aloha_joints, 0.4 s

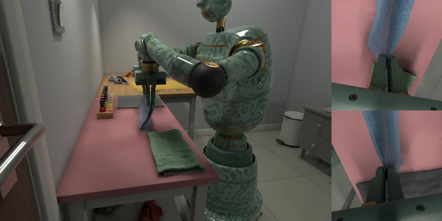R joints 95 15 -73 102 133 -133 45, 469 -19 908, 0 1 -100, 100 -1 0, 6. L joints 92 41 -68 115 137 -135 32, 475 175 908, 0 0 -100, -100 0 0, 5. Torso joints 206. Base. Camera 582 927 1132, -21 -92 -32, -98 21 2
[1.605, 0.721, -1.190, 2.005, 2.399, -2.358, 0.553, 0.05, 1.664, 0.262, -1.282, 1.780, 2.326, -2.320, 0.777, 0.05, 0.206, 0.000, 0.000, 0.000]

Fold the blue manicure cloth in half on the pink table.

[1.522, 0.754, -1.195, 2.110, 2.314, -2.308, 0.576, 0.06, 1.599, 0.275, -1.308, 1.876, 2.259, -2.289, 0.829, 0.06, 0.206, 0.000, 0.000, 0.000]
